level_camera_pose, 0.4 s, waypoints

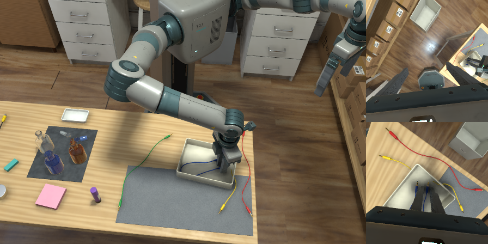R 160 1020 578, 0 100 0, 32 0 -95, 21. L 484 719 714, 0 100 0, -77 0 -64, 128. Camera 1041, 2 80 61, 100 -2 0
R540755394500600500532500405021 L621680429500600500423500436128

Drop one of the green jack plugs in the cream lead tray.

R540751394500600500531500405024
